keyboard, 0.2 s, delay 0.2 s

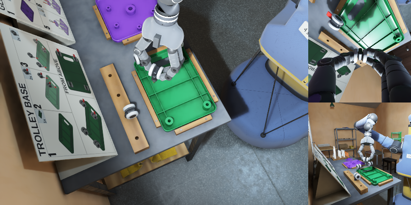R -20 760 390, -15 95 -28, 91 2 -41, 29, tips 0 -25 176, 15 27 178, -15 27 178. Base. Camera 917, -3 94 35, 100 4 0

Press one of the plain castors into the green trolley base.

> d35 f1 s12 q8 x15
